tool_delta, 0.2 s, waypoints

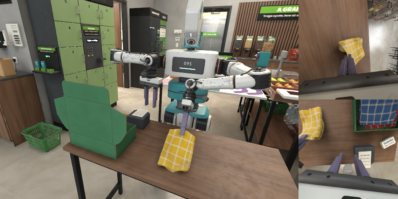R 15 376 882, 0 100 0, -81 0 58, 45. L 181 461 712, -20 86 -47, -34 -51 -79, 3. Base. Camera 558, 1 36 93, 100 -2 0

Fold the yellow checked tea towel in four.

R500500500 L501482501502500500498 B500500500
